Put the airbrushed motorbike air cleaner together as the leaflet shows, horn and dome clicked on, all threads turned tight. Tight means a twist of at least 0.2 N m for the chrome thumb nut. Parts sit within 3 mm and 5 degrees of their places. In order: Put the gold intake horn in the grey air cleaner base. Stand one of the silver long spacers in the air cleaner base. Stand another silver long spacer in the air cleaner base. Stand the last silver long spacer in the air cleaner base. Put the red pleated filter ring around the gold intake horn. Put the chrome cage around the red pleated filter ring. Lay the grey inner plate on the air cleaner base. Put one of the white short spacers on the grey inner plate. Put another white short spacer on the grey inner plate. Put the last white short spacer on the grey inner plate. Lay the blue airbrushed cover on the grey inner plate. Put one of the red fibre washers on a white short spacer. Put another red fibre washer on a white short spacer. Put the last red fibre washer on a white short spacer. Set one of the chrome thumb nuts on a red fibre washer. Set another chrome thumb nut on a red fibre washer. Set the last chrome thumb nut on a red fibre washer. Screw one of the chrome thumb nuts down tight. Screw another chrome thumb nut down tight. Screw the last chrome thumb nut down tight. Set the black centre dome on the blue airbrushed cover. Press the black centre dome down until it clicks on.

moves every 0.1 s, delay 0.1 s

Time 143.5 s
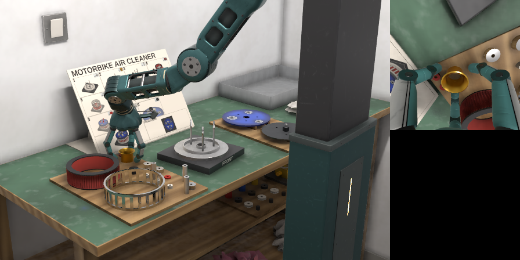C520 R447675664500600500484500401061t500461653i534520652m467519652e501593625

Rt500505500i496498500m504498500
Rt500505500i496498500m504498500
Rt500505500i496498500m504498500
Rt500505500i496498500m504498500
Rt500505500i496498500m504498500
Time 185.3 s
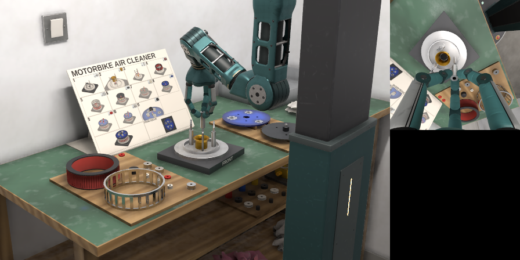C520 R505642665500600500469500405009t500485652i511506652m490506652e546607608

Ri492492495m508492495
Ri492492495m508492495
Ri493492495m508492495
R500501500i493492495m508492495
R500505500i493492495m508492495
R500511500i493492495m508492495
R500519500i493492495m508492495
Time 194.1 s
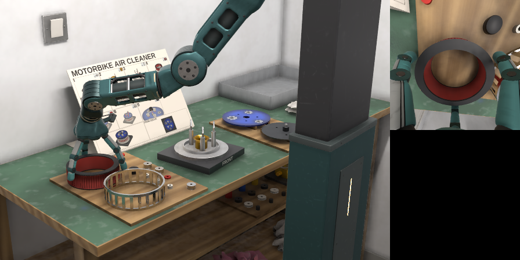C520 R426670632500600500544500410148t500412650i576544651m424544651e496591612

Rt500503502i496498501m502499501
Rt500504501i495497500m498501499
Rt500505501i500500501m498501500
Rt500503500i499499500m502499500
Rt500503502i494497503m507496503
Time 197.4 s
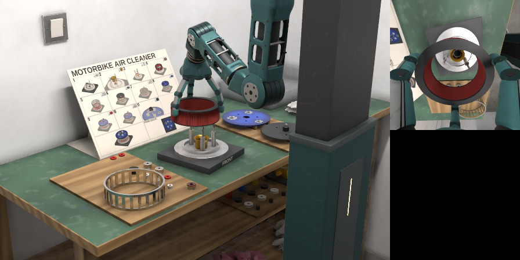C520 R501639675500600500522500403146t500418653i569540653m428541653e544607610

R505500501t501508502i487491504m513495504
R501500500500500499500t501509502i487491504m513495504
Rt501508502i487491504m513495504
Rt501508503i487491504m513495504
Rt501508503i487491504m513495504
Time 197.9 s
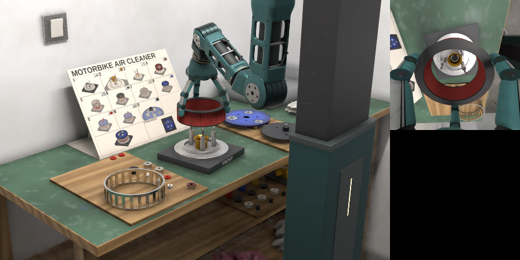C520 R505640675500600500522500402146t500418653i569540653m428541653e545607609

Rt501508503i487491504m513495504
Rt501508502i487491504m513495504
Rt501509502i487490504m513495504
Rt501509502i487490504m513495504
Rt501508502i487490503m513495503
R500503500t501508502i487490503m513495503
R500508500t501508502i487490503m513495503
R500516500t501508503i487490504m513495504
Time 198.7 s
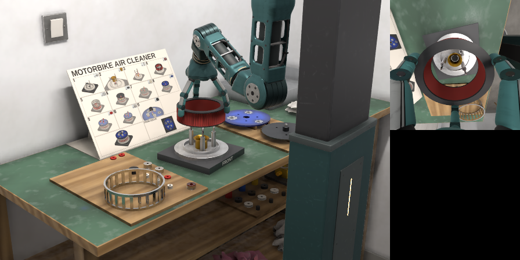C520 R505640675500600500521500402146t500418653i569540653m429541652e545607609

R500524500t501508503i487490504m513495504
R501530500t501508503i487490504m513495504
R500532500t501508502i487490504m513495504
R500530499t501508502i487490504m513495504
R500526499t501508502i487490504m512495504
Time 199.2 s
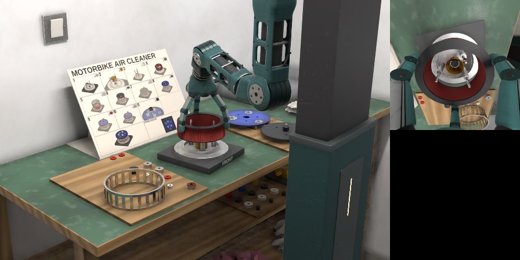C520 R505654675501600500521500402146t500418653i569540653m428541652e547607606

R500521500t501508502i487490503m513495504
R500515500t502508502i487490503m513495504
R500510500t502508502i487490503m513495504
R500506500t502508503i488490504m513495504
R500504500t502508503i488490504m513495504
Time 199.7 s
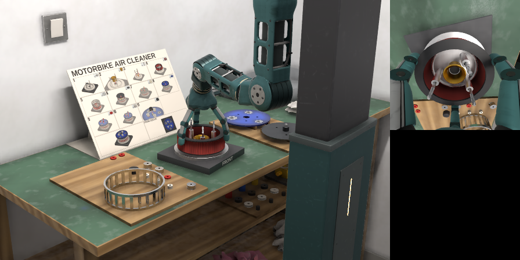C520 R505663675500600500521500402146t500418653i569540653m428541652e548607605

Rt502508503i488490504m512495504
Rt502508502i487490504m512496504
Rt502508502i487490504m512496504
Rt502508502i487490504m512496504
Rt501504501i494495502m506498502
R500499500t500499500i499500500m501500500
Rt500499500i501500500m499500500
R500498500t500498500i501501500m499501500
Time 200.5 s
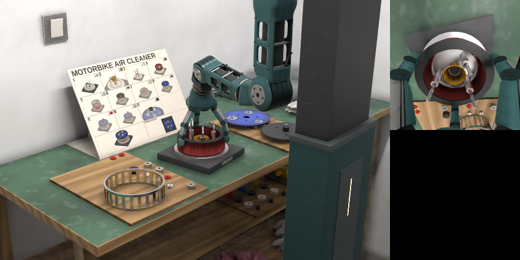C520 R505664675500600500521500402148t500417653i570541652m427542652e548607605

R500495500t500498500i502501501m498501500
R500490500t500497499i502501500m498501499
R499482500t500492495i508505496m494504496
R498473500t500487491i512507491m489506492
R493467496i512507491m490506492
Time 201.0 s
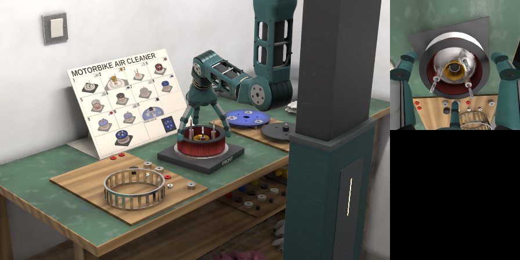C520 R504658675500600500521500402148t500410650i576544651m423545650e548607605

R485467491t500493495
R475473485500501500500
R466482479
R461489472499501500500
R459495467499501500500
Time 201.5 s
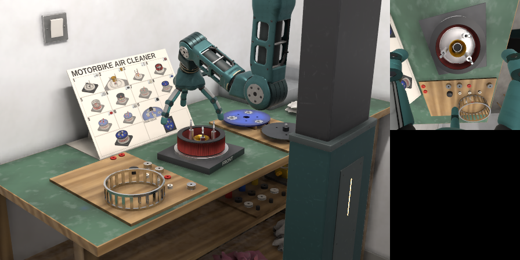C520 R493645668500600501520501402148t500401643i586550643m414549643e545607609

R461499464
R464503462500501500500
R468507460499502500500
R471510457
R475511455499501501500
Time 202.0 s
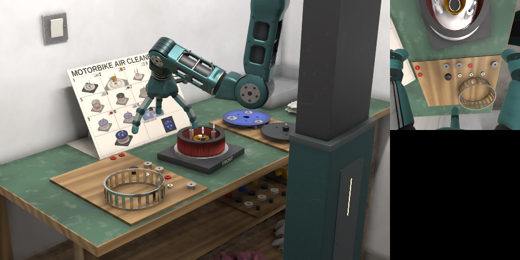C520 R475646649501600500518500402148t500401643i586550643m414549643e538606611

R479513453500501501500
R483515452
R486516451499501500500
R488518452499501500500
R489519453499501500500
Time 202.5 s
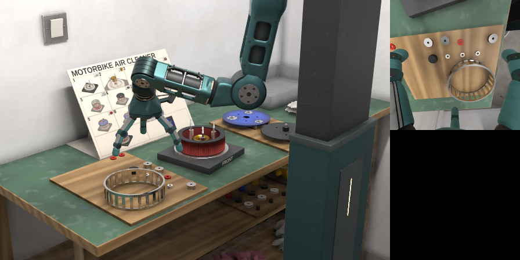C520 R465653624500600501516501401148t500401643i586550643m414549643e533606608

R489519456499501500500
R489517462499501500500
R490513472
R492510482
R495506491
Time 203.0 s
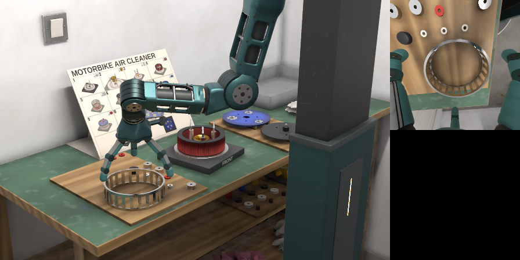C520 R459662605500600500515500401148t500401643i586550643m414550643e527605604

hold
hold
R500499500
R500500500500501500500
hold
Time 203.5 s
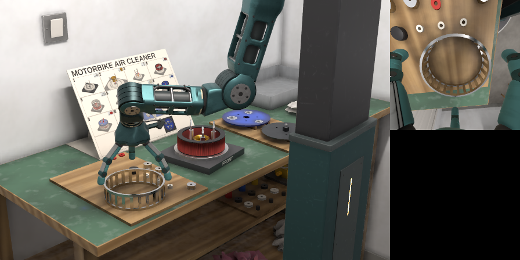C520 R459663603500600500515500401148t500401643i586550643m414549643e525604603

hold
hold
R501504500
R501509500
R501515500
R500517500
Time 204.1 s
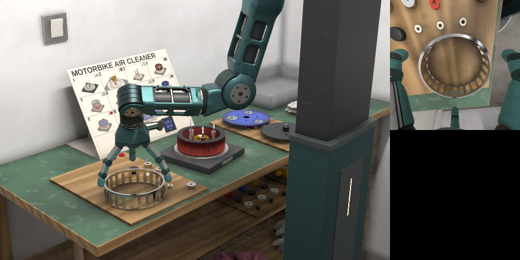C520 R459664603500600500514500401148t500401643i586550643m414549643e525604603

R500514500
R500508500
R500504500
R500501500
hold
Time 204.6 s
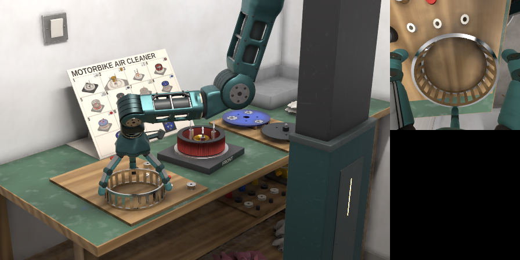C520 R459670603500600500514500401148t500401643i586550643m414549643e524604603

hold
Rt500507505i495497504m504498504
hold
Rt500507504m504498503
Rt500504502i496498503m506497504
Rt500503502i496498503m506497504
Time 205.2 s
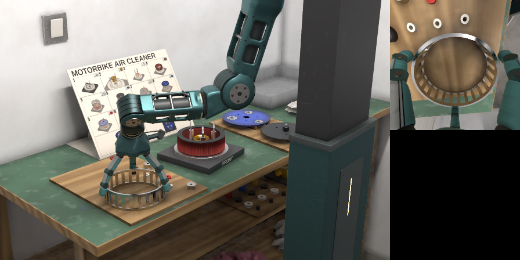C520 R459670603500600500514500401148t500407648i582547646m417548646e524604603

Ri496498503
Rt500502502i496498503m505497503
Rt500503502i499500500m501500500
Rt500504502
Rt500502500i495497502m504498502
Rt500505501i490494505m510494505
Rt500508502i485492506m515491506
R500499500
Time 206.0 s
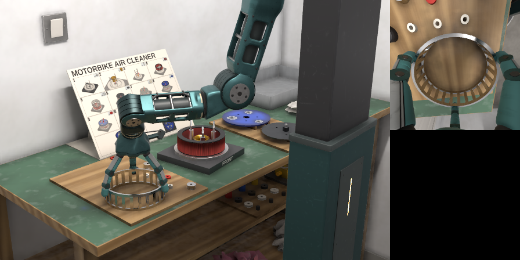C520 R459670603500600500514500401148t500412650i577545650m423545650e524604603

R500497501
R502492504
R505485510500501500500
R509478519500503500500t500508503
R510472529500505500500
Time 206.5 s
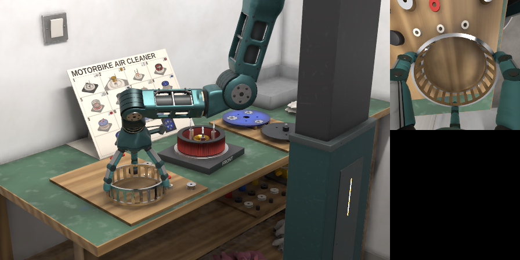C520 R460666606500600500513500401148t500412650i577544650m424544650e526604604

R511470538500505500500
R510471544500506500500
R511473548501507500500
R511474550501507500500
R514476549501507500500
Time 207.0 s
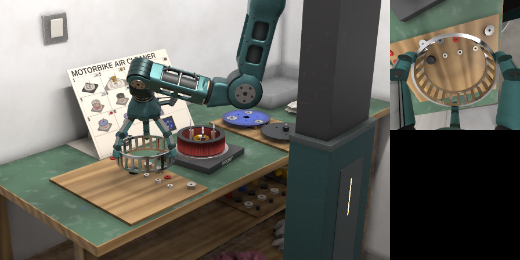C520 R466652627500600500502500400148t500412650i577544650m424544650e531606608

R518478548501506500500
R522479547501506500500
R526480546500507500500
R530483544500507500500
R534487542501507499500
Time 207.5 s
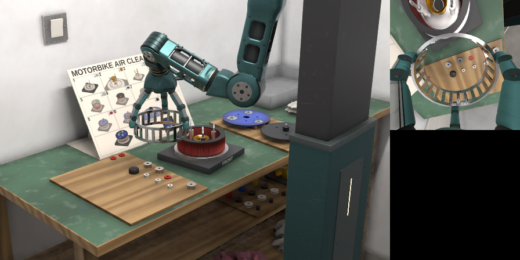C520 R476641652499600499490499400148t500412650i577544650m424544650e533606613

R538492539501507499500
R541497537501507500500
R541502532501506500500
R538504527501505499500
R531504520501504499500
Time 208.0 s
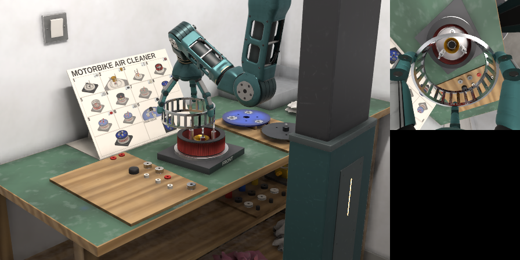C520 R496639670500600500479499402148t500412650i577544650m424544650e539606614

R521503513500503500500
R512502507500502500500
hold
hold
hold
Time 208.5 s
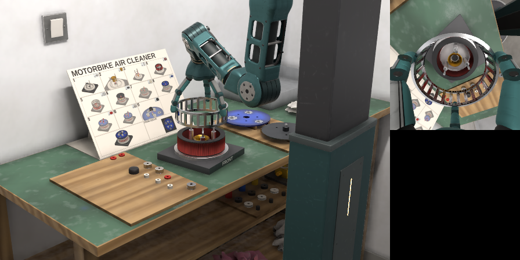C520 R504640675500600499475499403148t500412650i577544650m424544650e541607613

hold
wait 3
R500505500
R500512500
R500521499
R500526499
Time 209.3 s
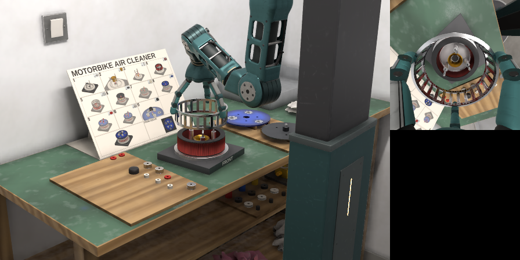C520 R504642675500600500475500403148t500412650i577544650m424544650e542607612

R500523499
R500517500
R500511500
R501507500
hold
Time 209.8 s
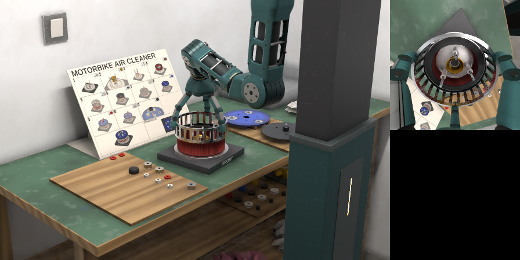C520 R504653675500600499475499403148t500412650i577544650m424544650e544607610

R500500500
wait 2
R500506500
R500513500
R500521500
R500523500
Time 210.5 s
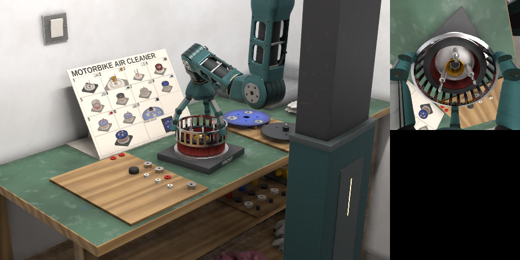C520 R504656675500600499475499403148t500412650i577544650m424544650e544607610

R500518500
R500510500
R500504500
hold
hold
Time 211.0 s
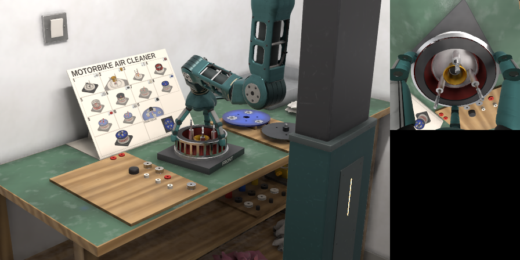C520 R504664675500600500475500403148t500412650i577544650m424544650e544607610

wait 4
Rt500504502i494497503m506496503
R500499500t500500499i500500501m500500501
R500498500t500499499i501500499m499500499
R500497500t500498499i501500499m499500499
R500494500t500498499i501501498m499501498
R500490500t500497498i502501498m498501498
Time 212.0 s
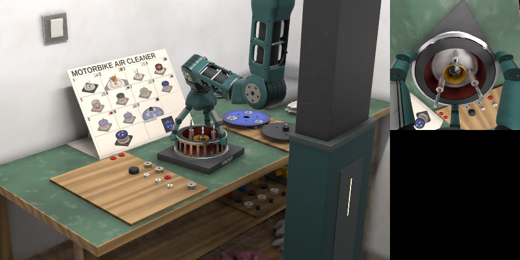C520 R504663675500600500475500403148t500410649i578545649m422545649e544607610

R500482500t500492495i507504495m493504495
R500474500i506503496
R500471500
R500472500
R500478500
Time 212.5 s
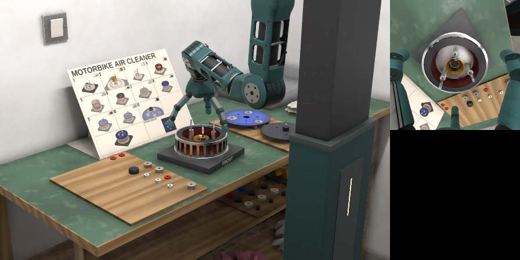C520 R504652675500600500475500403148t500402644i584549644m416549644e544607610

R500485500
R500493500
hold
hold
R502500503t500504503i498499502m503499502
R504499506500501500500t500509506i493496505m507496505
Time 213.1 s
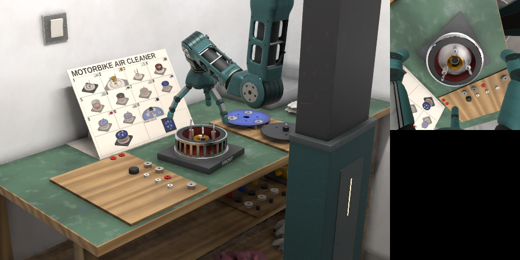C520 R504646675500600500475500403148t500402644i585549644m415549644e543607611

R508498510t500513508i489494508m510494508
R512497514501501500500t500511506i489494507m510494507
R517497517501502500500t500509503i490494504m510494504
R520496517500502500500t500506501i490494502m512493502
R523497515500502500500t500505500i490494500
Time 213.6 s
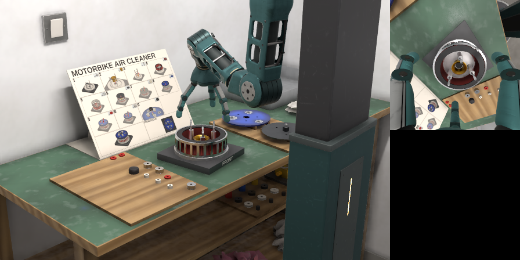C520 R509645681500600500473500404148t500416652i573542652m427542652e542607613

R525497513t500504500i490494500m510494500
R526498511500502500500t500505500i490494500m510494500
R527498510t500509500i490494500m510494500
R527499509500502499500t500510500i490494500m510494500
R527500509500502499500t500510500i490494500m510494500
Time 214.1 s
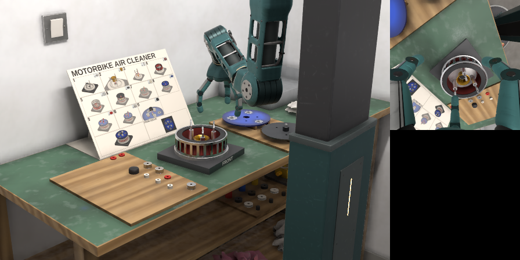C520 R522644688499600500470499405120t500426653i557533653m443533653e543607614

R527501510t500508500i490494500m510494500
R526502512501502500500t500508500i490494500m510494500
R525503513t500509500i490494500m510494500
R525505513500502500500t500510500i490494500m510494500
R525506513500502500500t500510500i490494500m510494500
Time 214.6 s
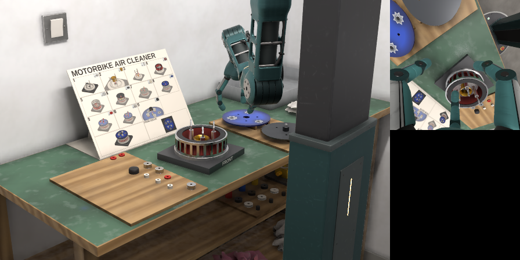C520 R536645693500600500467500405088t500440653i542524653m458524653e544607615

R524507514500502499500t500509500i490494500m511494500
R523508514500502499500t500511500i489494500m511494500
R524509513t500512500i491495500m510494500
R524509513501502500500t500512500i495497500m505497500
R523510513501502500500t500512500i497498500m503498500
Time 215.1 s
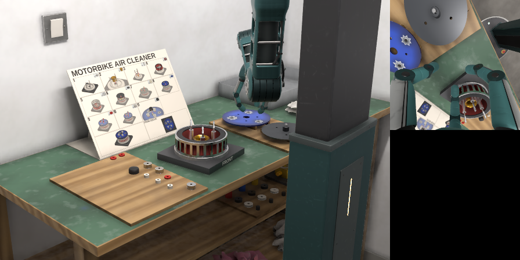C520 R548649700500600499464499407054t500457653i527516653m473516653e545606620

R523510513500502500500t500509500
R523510514500502500500t500503499i494496498m506497498
R523511513t500502500i499500500m501500500
R523511513501502500500i499499500m501499500
R523511513t500505499i497498499m504498499
